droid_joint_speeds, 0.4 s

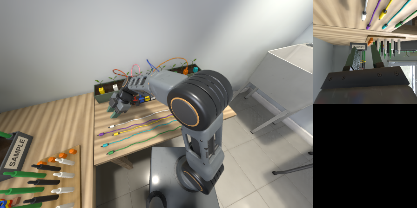R joints -43 17 109 55 57 58, 303 402 137, -35 62 -70, -78 -61 -15, 32. Torso joints 343. Base. Head 1 53. Camera 14 168 603, 60 1 -80, 2 -100 0

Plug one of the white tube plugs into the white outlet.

[0.03, 0.28, 0.21, 0.77, -0.06, -0.25, 0.66, 0.000, 0.000, 0.000, 0.000, 0.00, 0.00]
